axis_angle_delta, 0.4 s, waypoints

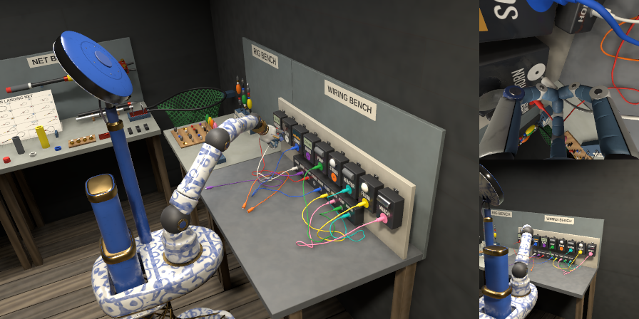R 679 389 984, 59 34 -73, -81 25 -53, 0, tips 0 -9 131, 7 2 134, -8 2 134. Base. Camera -93 -1289 1930, 28 83 -49, 92 -37 -10

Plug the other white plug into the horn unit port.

position: 0.9 0.0 -0.1; gripper: 0.4; thumb: 0.0 0.9 -0.7; index: -2.0 -0.9 -1.8; middle: 2.0 -0.9 -1.8
